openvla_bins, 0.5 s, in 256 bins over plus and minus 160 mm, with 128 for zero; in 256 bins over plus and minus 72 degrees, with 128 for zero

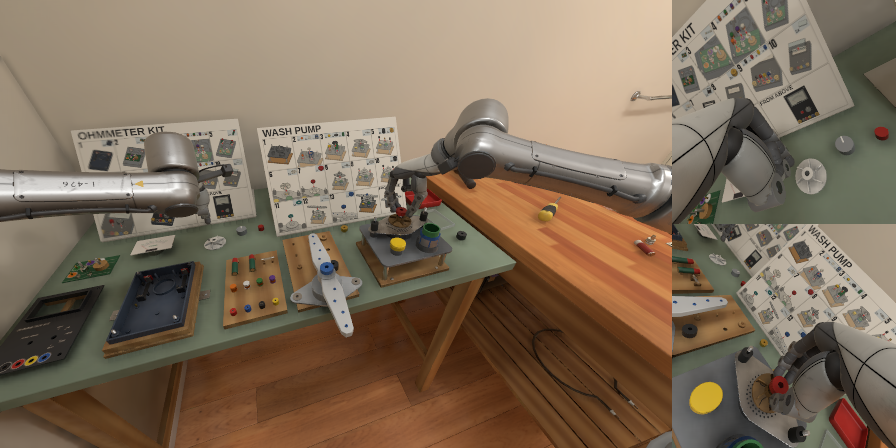R 159 -37 606, 0 81 59, -70 -42 58, 21, tips 15 32 134, 26 69 136, 7 69 136, -11 45 61. L -336 -11 655, 0 81 59, 52 50 -69, 0, tips 22 -47 87, 19 -51 134, 6 -47 80, -11 -44 71. Base. Camera 459, 0 -81 -59

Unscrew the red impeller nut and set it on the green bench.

127 129 129 128 198 179 44 128 131 128 128 129 128 128 125 128 128 126 136 128 128 128 128 128 128 0 128 128 128 128 128 128 128 128 128 128 128 128 128 128 128
